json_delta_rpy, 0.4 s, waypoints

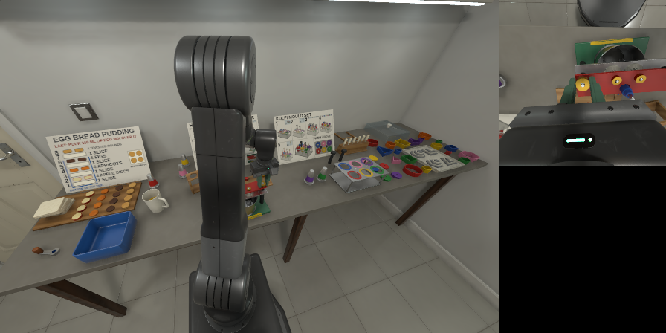R 396 -219 149, 0 0 -100, -11 99 0, 25. Base. Camera -87 -24 685, 74 -20 -65, -27 -96 0

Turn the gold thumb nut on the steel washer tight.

{"arm": {"position": {"x": -0.6, "y": 0.6, "z": -0.1}, "rotation": {"roll": 0.1, "pitch": 0.1, "yaw": -16.7}, "grip": 0.33}, "base": {"forward": 0.0, "left": 0.1, "turn_left": 0.0}}
